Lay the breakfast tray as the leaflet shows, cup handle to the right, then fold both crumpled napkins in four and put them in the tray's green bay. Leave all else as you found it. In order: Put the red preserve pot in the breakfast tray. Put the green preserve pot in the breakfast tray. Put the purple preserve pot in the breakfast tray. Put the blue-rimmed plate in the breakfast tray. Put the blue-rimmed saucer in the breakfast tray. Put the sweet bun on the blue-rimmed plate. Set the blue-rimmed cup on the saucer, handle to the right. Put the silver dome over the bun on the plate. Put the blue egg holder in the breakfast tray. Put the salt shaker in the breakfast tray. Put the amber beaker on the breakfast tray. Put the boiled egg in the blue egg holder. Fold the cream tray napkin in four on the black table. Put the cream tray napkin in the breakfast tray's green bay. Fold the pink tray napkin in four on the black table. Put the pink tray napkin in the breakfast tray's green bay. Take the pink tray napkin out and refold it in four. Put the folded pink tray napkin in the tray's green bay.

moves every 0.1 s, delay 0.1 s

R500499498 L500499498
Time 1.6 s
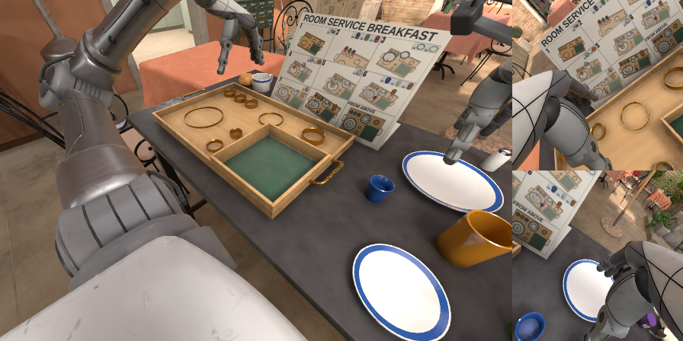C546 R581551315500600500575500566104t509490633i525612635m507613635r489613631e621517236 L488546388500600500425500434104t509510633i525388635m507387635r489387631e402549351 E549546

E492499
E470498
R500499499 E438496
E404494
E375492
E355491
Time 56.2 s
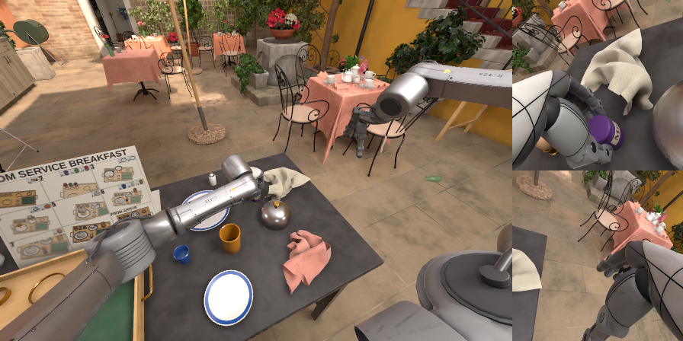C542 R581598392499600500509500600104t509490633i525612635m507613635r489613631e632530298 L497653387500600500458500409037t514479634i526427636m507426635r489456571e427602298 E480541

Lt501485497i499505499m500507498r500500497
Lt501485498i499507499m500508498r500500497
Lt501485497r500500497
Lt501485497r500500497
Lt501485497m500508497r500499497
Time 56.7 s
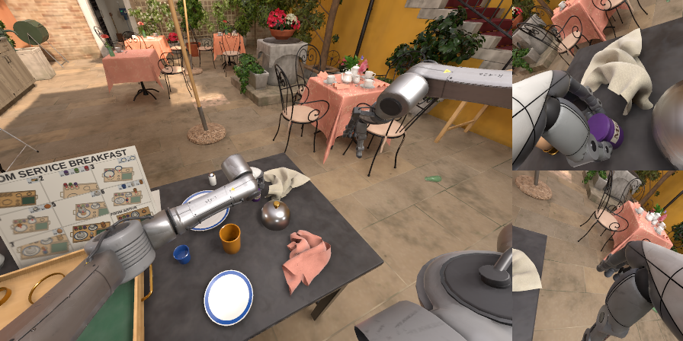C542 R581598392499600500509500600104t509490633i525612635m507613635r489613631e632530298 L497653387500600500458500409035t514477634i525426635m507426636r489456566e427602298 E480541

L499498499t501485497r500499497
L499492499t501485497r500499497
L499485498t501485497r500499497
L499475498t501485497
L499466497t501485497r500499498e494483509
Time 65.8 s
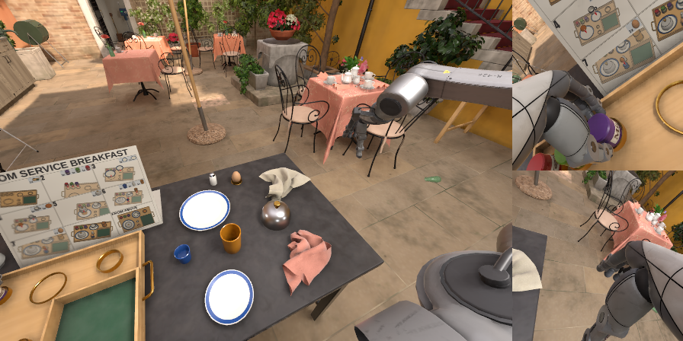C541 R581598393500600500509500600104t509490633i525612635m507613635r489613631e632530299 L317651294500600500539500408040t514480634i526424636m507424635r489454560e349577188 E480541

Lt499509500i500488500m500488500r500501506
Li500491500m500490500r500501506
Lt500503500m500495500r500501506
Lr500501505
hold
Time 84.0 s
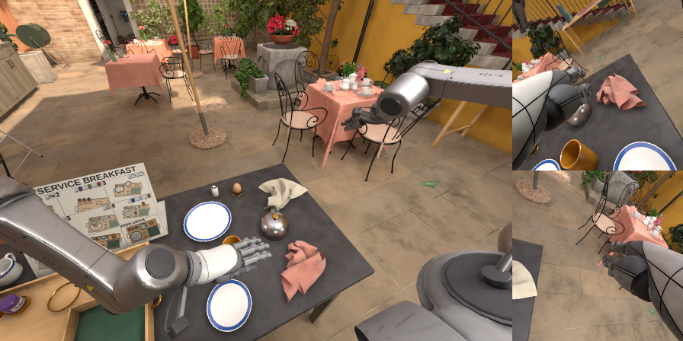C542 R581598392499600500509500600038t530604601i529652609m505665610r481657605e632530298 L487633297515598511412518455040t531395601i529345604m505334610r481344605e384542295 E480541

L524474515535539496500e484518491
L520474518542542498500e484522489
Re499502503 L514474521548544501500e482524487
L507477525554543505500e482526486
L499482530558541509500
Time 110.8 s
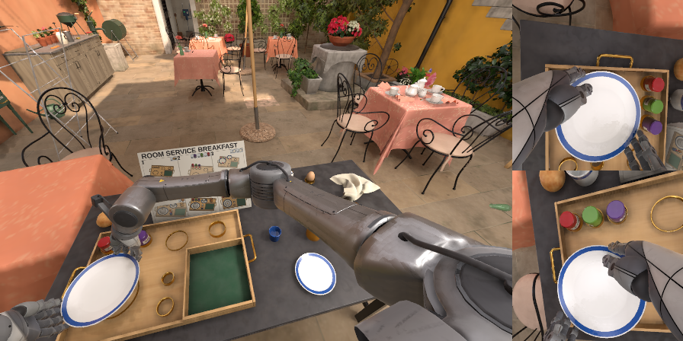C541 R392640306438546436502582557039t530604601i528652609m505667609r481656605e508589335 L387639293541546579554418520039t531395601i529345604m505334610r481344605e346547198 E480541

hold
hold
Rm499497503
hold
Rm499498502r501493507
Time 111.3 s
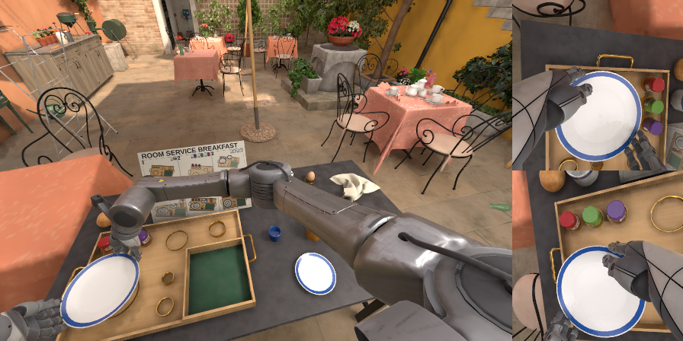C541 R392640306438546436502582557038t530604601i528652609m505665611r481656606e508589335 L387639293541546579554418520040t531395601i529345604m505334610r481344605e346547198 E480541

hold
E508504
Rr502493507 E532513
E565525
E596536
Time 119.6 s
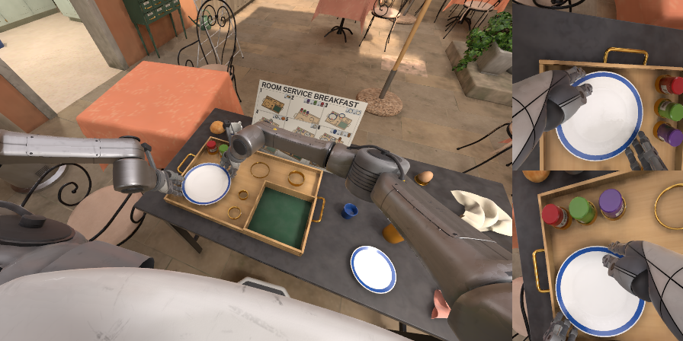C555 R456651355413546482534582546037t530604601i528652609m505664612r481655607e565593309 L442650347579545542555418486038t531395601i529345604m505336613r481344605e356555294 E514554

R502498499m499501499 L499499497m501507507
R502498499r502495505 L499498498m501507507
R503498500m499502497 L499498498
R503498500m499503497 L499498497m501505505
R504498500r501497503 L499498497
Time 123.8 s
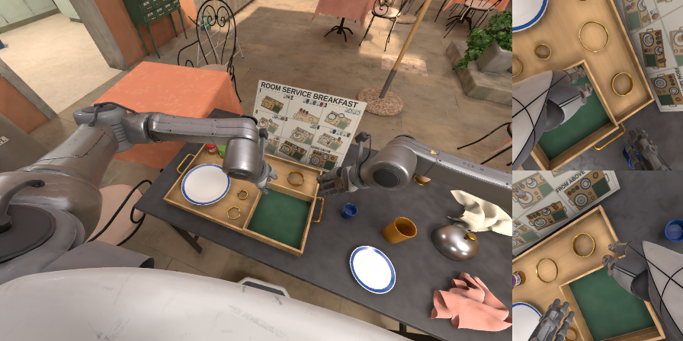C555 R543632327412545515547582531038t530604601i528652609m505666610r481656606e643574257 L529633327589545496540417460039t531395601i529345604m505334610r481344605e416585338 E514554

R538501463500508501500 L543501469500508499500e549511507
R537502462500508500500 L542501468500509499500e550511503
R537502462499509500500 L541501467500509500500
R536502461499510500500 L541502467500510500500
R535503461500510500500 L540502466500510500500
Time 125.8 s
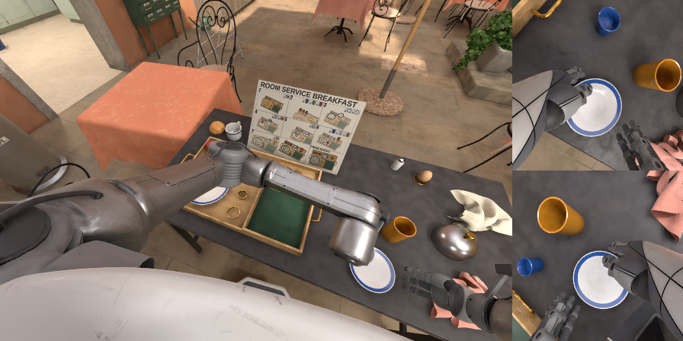C555 R591648271424544548555583510038t530604601i529652609m505666610r481656606e649538202 L584648274581544461521417448039t531395601i529345604m505334610r481344605e478602326 E514554

hold
hold
hold
R497499499 L498499500
R495499499 L497499500
hold
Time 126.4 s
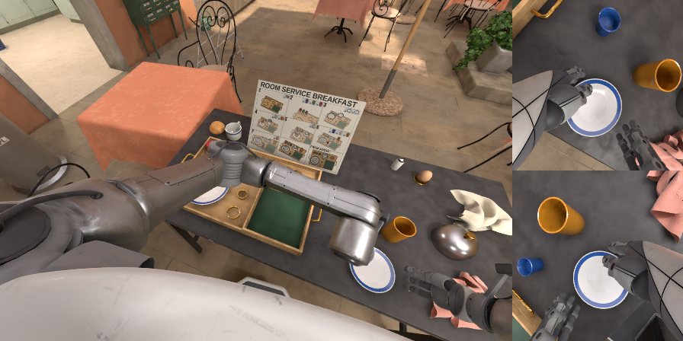C555 R590647271424544548555583510038t530604601i529652609m505666610r481656606e649539202 L583648274581544462521417448039t531395601i529345604m505334610r481344605e477602326 E514554

L498499500
hold
hold
R498501499 L499501499
R498503499 L499503499
R498506499 L499506499
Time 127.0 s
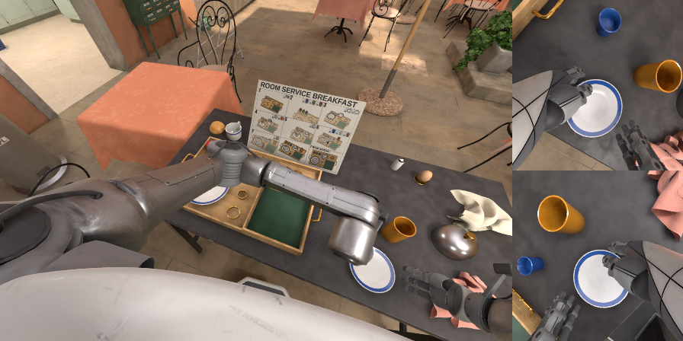C555 R590648271424544548555583510038t530604601i529652609m505666610r481656606e649540202 L583648274581544462521417448039t531395601i529345604m505334610r481344605e477602326 E514554

R497508499 L499508499
R496509500 L501508498
R495508500 L502507497
R495504501 L502504497501500500500
R495501501e501504504 L502501497
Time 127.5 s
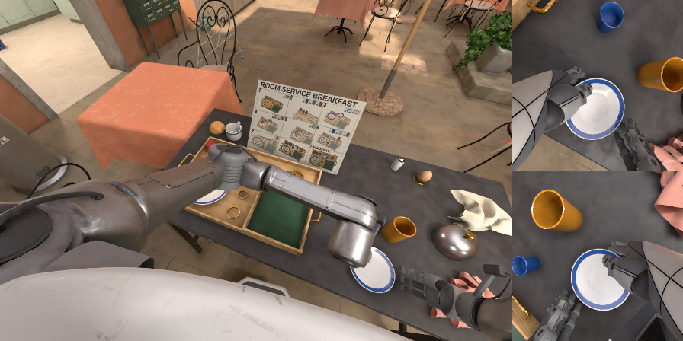C555 R589652271424544548555583511038t530604601i529652609m505666610r481656606e650545202 L584652274581544462521417448039t531395601i529345604m505334610r481344605e477604324 E514554

R496499500
hold
hold
R498499499
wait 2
R497499500 L500499499
R496499500 L501499498
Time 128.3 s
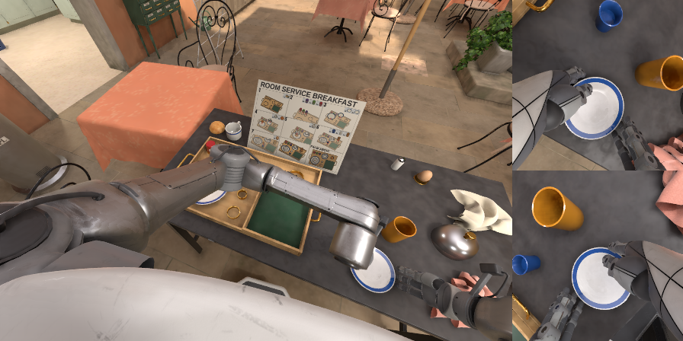C555 R588652272424544548555583510038t530604601i529652609m505666610r481656606e650545203 L585652273581545462521417448039t531395601i529345604m505334610r481344605e478604324 E514554

R496499500 L501499498
R496499500 L501499498
R496499500m500500501 L501499498
R496499500 L501499498
R496500500r499500500 L502499498
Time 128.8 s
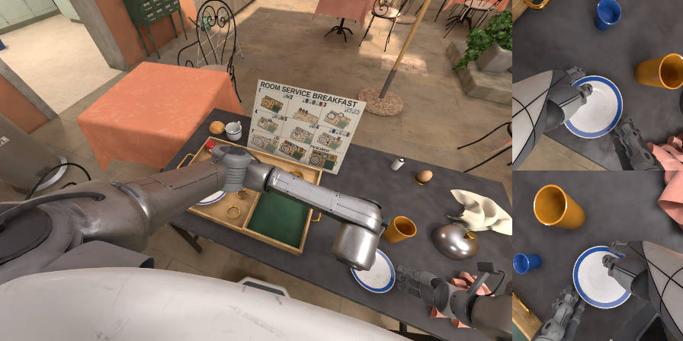C555 R587652272425544548555583510039t530604601i529652609m505667609r481657605e650546203 L586652273581545462521417448040t531395601i529345604m505333609r481344605e480604323 E514554

R495500501m500499501
Rm499500500 L501499498m500502502
Rm500499501r500499500 Lm500503503r500501501
R497499499m500498502r500499500 Lm500503504
Rr501499501
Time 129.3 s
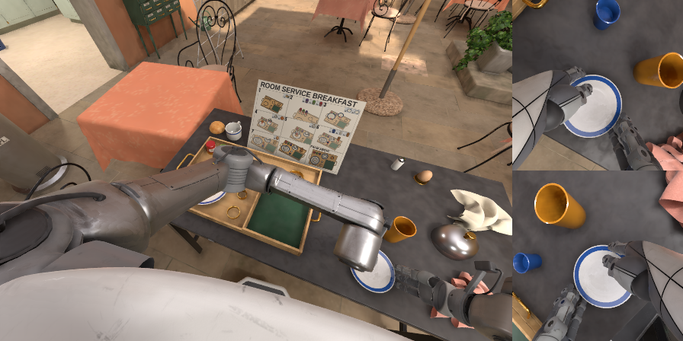C555 R587652273425545548556583510039t530604601i529652609m504668607r480657604e650547203 L587652273581545462522418447040t531395601i529345604m504333608r481343604e480604323 E514554

Rm500496504r501499502 Lm500503504
Rm500495505r501500501 Lm500504504
Rm501495506r501498502 Lr499501502
R497499500r501498502 Lm501504505
R496499500 L501499498m501504505
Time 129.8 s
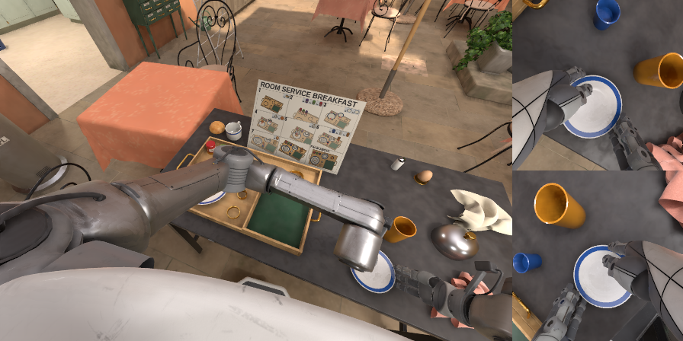C555 R587652273425545548556583510039t530604601i529652609m505667608r481657605e650547203 L587652273581545462522418447040t531395601i529345604m504333608r480343605e480604323 E514554

R495499500m500495506r500498502 L502499497r500500499
R495499500500500501500 L502498497r501501501
R495498501m500494507 Lm501505506r501500500
R495496501r501498503 L501496498m501506507r501503503
R495495500m501493507 L501495498r501503503
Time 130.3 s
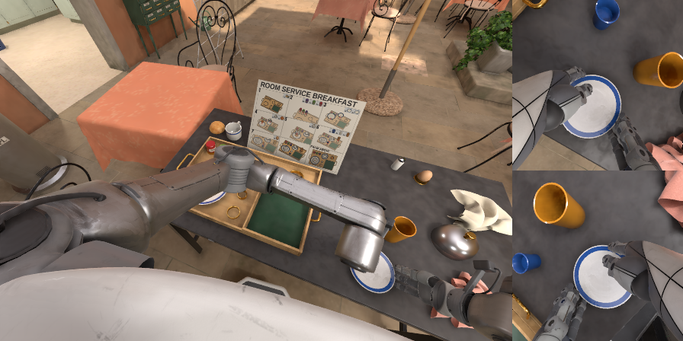C555 R586652273425545548556582509039t530604601i529652609m504667608r480657605e650547203 L587652272581546463522418447041t531395601i529345604m504332607r481342603e481604323 E514554

R496494500 L501494497
R496493500m501493508 L501493497m501507508r501503504
R496492500m501493508 L501491498m501508508
R495491500 L501491498m501508509r501504504
R495491501 L501491498m501508509
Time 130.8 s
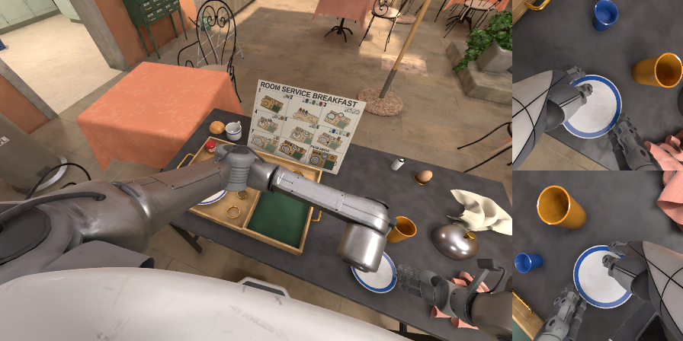C555 R586649273425546548556582509039t530604601i529652609m504667609r481657605e650544203 L587649273580546463523418447040t531395601i529345604m505333609r481343605e482602323 E514554

R495492501m501492508 L501491497m501508509r501503503
R495493500 L501492497r501503504
R495494500m502492509 L501493497
R495495500 L501495497m501509509
hold
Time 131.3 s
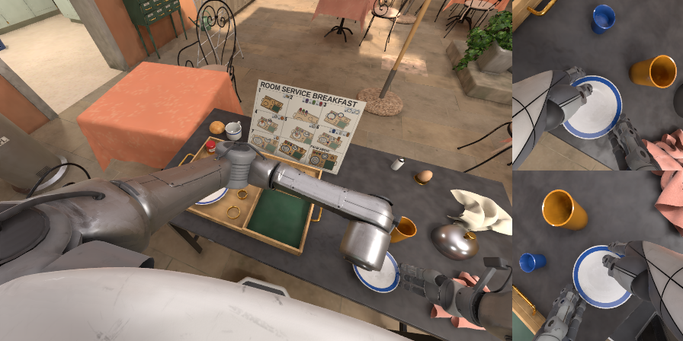C555 R587646273426546548556582508039t530604601i529652609m505667609r481657605e649541203 L587646273580546463523418447040t531395601i529345604m505334610r481344606e482601324 E514554

Rm501491509
hold
Rm501491509r501497503 Lr501502502
Rm501491509
R494498501 L501497497
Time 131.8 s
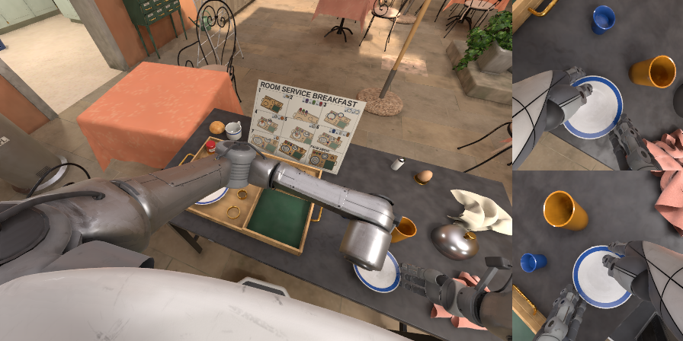C555 R587646273426546548557582508038t530604601i529652609m505666610r481656606e649540203 L587646273580547463523418447039t531395601i529345604m505334610r481344606e482601324 E514554

R493496502m501491509r501498502 L500495499
R492493504m501491509 L499492501499500497500r501502502
R491490506502498502500m500491510 L498490503
R489488509 L497487505499500497500
R487486512501497502500 L494485508499499498500
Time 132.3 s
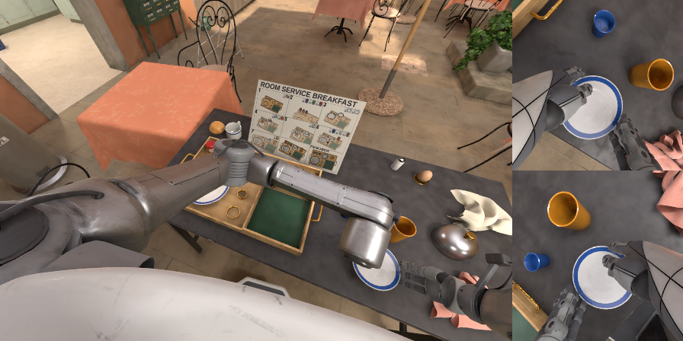C555 R586643275425546548557582509038t530604601i529652609m505666610r481656606e649539204 L586643274581546464523418447039t531395601i529345604m505334610r481344606e481599326 E514554

R484485515501496502500m501491509 L491485511499498498500m500508509
R480487519502496502500 L487487515498498497500
R477491522502495503500r501499501 L484490518499497497500
R474494523502495503500 L481494520499497498500m501509510r501501502
R474496524501495502500m501492509 L481496520499497498500
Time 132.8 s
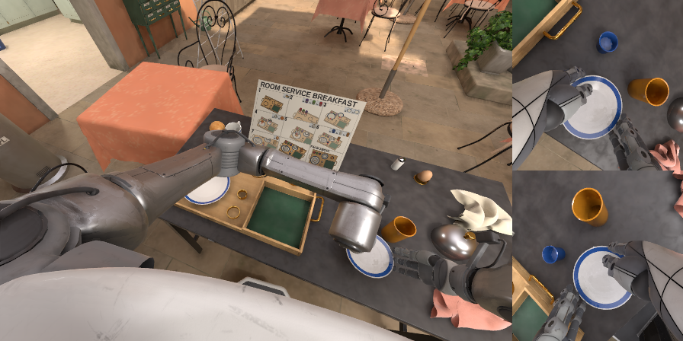C555 R578638284422546543556582513038t530604601i529652609m505665610r481656606e651545209 L578638284583546469526418449040t531395601i529345604m504334609r481344605e473596332 E514554

R473497524501496502500 L481496520499497497500
R474497524501496502500e502528526 L480496520499497497500m501508509r501501501
R474497524502495502500m501492509 L480496520499497498500
R474496524502495502500m501492508 L480497520499497498500m501508508
R474497523501495503500 L480497520499497498500r501502502
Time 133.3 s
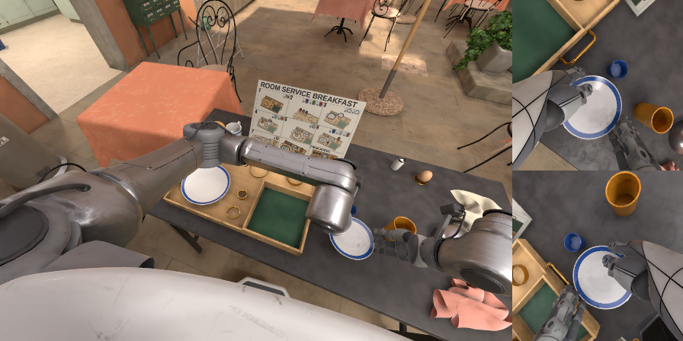C555 R568637295420546538555582516039t530604601i529652609m505667609r481656605e652559221 L569637294585546474529418450040t531395601i529345604m505333609r481343605e460595336 E514554

R474497523501495502500 L481497521499497497500
R474497524501496502500m500491509r500499502 L481497521499497497500m501510510
R474497524501496502500 L480497521499497498500
R474497524501496502500 L480497520500498498500m501510511
R474497523501496502500m501491510 L481497520500498497500
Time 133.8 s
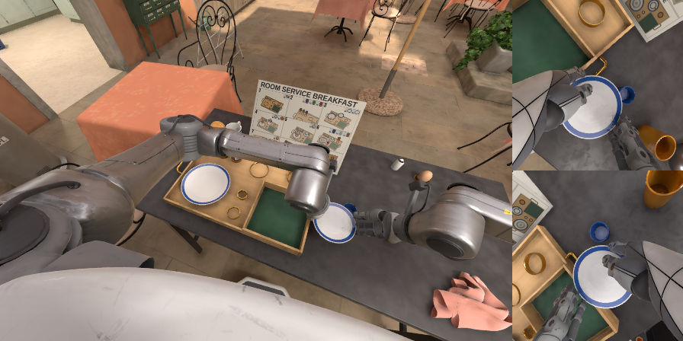C555 R558636306418546533554582519038t530604601i529652609m504666610r481657605e649571236 L558636306586546479533418453040t531395601i529345604m505334610r481343605e446592339 E514554

R474497523501496502500r501499501 L481497520499497497500m500510510
R474498523501496502500r501500500 L481497520499497498500r500502503
R474498523502495502500 L481497520499497498500
R474498523502495503500r501499501 L481498520500497497500r500502502
R474498523501495503500 L480498520500497497500r501501501
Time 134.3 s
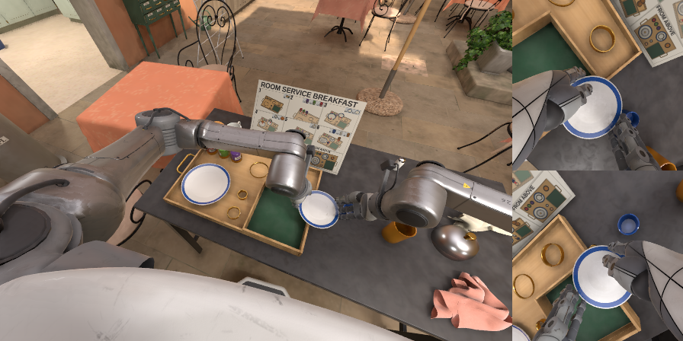C555 R547636318416546528553582523039t530604601i529652609m504667609r481657604e644579250 L548635318587547485536418455039t531395601i529345604m504335610r481344606e432589340 E514554

R474498524501495502500 L480498521500497497500
R474498523501496502500m502490510r501498502 L481498521499497497500r501502501
R474499523501496502500e483509530 L481499520499497497500
R473498523501495502500m502490510 L481499521500497497500
R473498523501495502500m501489510r501498502 L481499521500497497500r501503503
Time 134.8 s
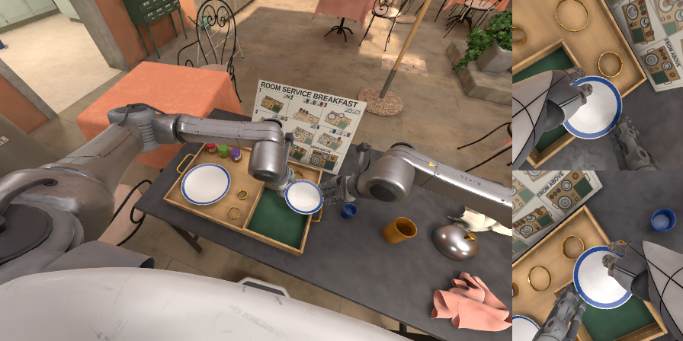C555 R537635330414546522551582526038t530604601i529652609m505666609r481657605e636583266 L537635329588546491539418458039t531395601i529345604m504335610r481344605e419585339 E514554

R474499522501496503500 L481498521500497497500
R474499522501496503500m501489511 L481498520500498498500m501510510
R474499522501496502500m501490510r501498502 L482499520500498498500
R474498523501496502500m501491510 L482499521500497497500m501510510
R474499522501495503500m501490511r501498503 L482499521500497497500r501502503
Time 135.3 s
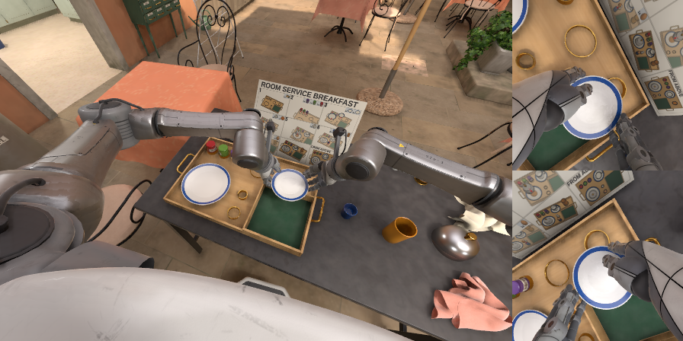C555 R526636341413546516549582529038t530604601i529652609m505665610r481656605e626586278 L526636341588547497542419460039t531395601i529345604m504335610r481345606e408581337 E514554

R474499522501495503500 L482498521500497497500
R475499522501496502500r501498503 L482498521500497497500
R475498522500496502500r501498502 L482499521500497497500m502510511r501501502
R474498522500496503500m501489511 L483499521500498497500e484492494
R474499522501496503500 L483499521500498497500m501509510r501501501e485492494
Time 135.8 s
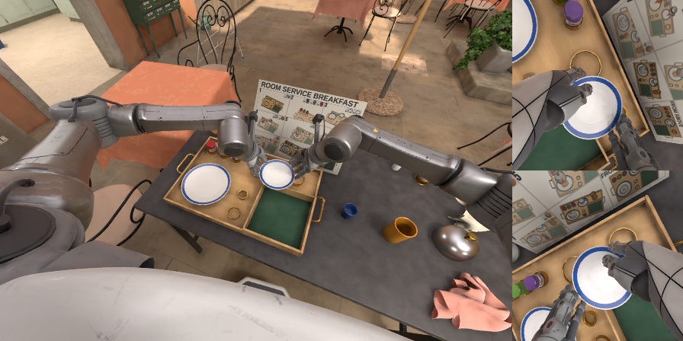C555 R514636354412546510547582532038t530604601i529652609m505666610r481656606e616587289 L514636354588547503544418463040t531395601i529345604m505334610r481343605e398577334 E514554

R475499522501496503500r501499501 L483498521500497497500r501501501
R475499522501496503500 L483499520500497497500m501509510r501501501
R476499521501495503500 L484499519500497497500m501511511r501501502
R477502519501495503500r500500501 L485502518500497497500
R481507514 L489507514r501501502
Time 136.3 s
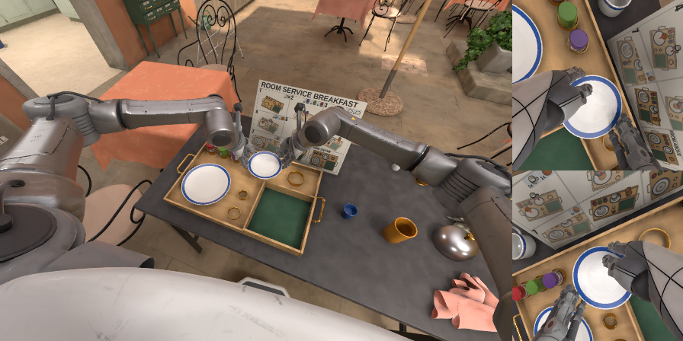C555 R505637364411546504544582536038t530604601i529652609m505665610r481656606e603588298 L505636364588546508546418466040t531395601i529345604m505333609r481342605e392573330 E514554

R486512508 L495512509r501505505
R492513503r501500500 L501513503r501505506
R495512499r501499501 L504512499r501502501
R496509497m500490510 L506509498501500497500r501500499
R495506497r500499500 L505506498
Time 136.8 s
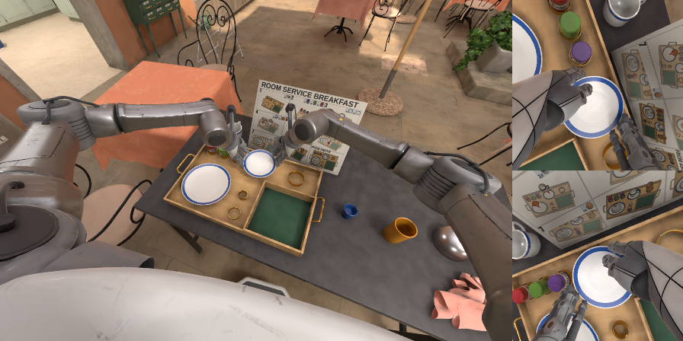C555 R502643368411546503544582537038t530604601i529652609m505666610r481657606e599591299 L501644368588547509547418466039t531395601i529345604m505335611r481345607e391576329 E514554

R495503498m500490510r500499501 Lr501500499
Rr501500500 L505499498r501500498
Rr501500499 Lm500508509r501500498
R496498497r501500499 Lm500508508r501500498
Rr501500499 L506498498r501500497
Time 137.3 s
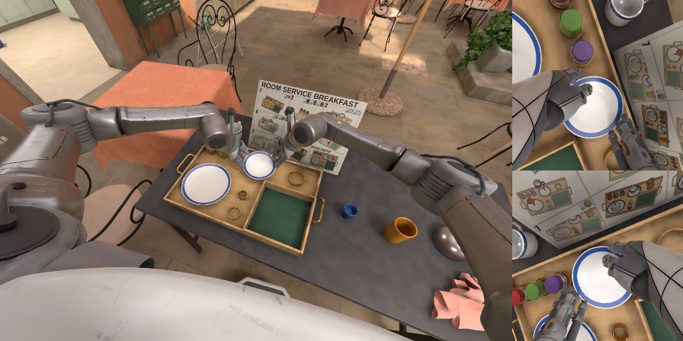C555 R501645368411546503544582537038t530604601i529652609m504665611r481656606e599591299 L501644368588547510547418467039t531395601i529345604m505334610r481344606e391577329 E514554

R496499498499499503500r501500498 L506499498500501497500r501499496
Rm501491509r501500498 L505499499499501497500r501502499
R497500500498499502500r501501496 L505500500498501497500r501498495
R497500500497499502500r501502495 L505500500497501497500r501499499
R497501500497499502500r501503494 L506501500497501497500r501499500
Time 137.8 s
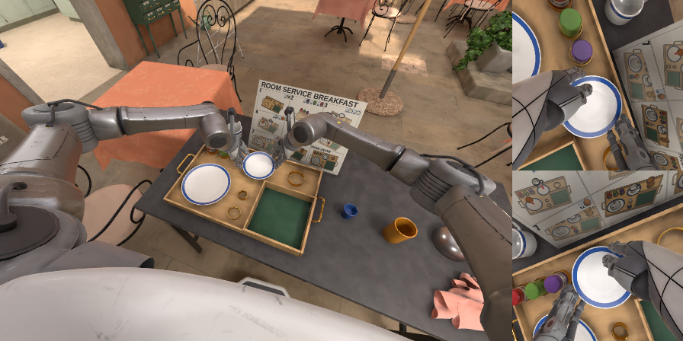C555 R501645369412547502544583535038t530604601i529652608m504665611r481657605e597591300 L502645369588546509547417468040t531395601i529345604m504334609r482343601e392577329 E514554

R498501500497499503500m502492508r500501498 L505501500497501497500m501510511r499498500
R498501500497499503500i500503496r500500502 L505501500497501497500r499500502
R497501500497499502500r499499503 L505501500497501497500m502511511r499503504
R497501500497500502500i500503495r500498504 L505501500497501497500m502511511r500503504
R497502500498500502500i500503494r500498502 L505501500
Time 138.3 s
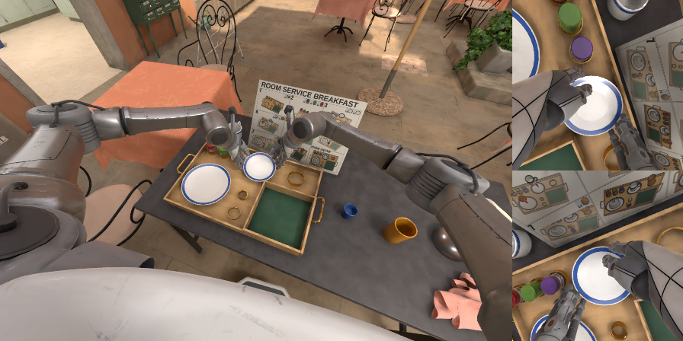C555 R502646370412547500544584530038t530604601i529652608m505666609r481658603e595591300 L502646370589546506546415473040t531395601i529345604m504334609r481343604e393578330 E514554

R497502499i500504494r500498502 L505501499r500501502
R497502498i500502496m502491510 L505501498500501498500
R497502497i500501500r500498502 L505501498
R497503497i500499502r500498503 L505502498m502510510
R497503498 L504502498
